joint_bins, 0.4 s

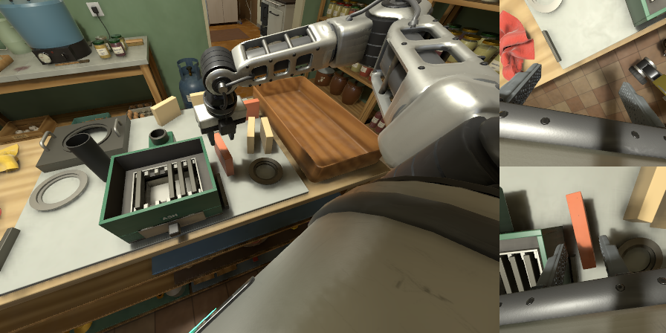R joints 100 54 -106 116 -105 76 -102, 453 -228 135, 28 -7 -96, -23 -97 0, 46. L joints -17 139 28 119 121 -61 166, 407 238 289, 26 0 -97, -84 -50 -23, 110. Torso joints 401. Base. Head -38 50. Camera 100 -48 470, 50 -40 -76, -62 -78 0

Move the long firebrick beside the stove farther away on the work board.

116 125 124 119 117 116 128 106 128 128 128 128 128 128 128 255 128 128 128 128 128 128
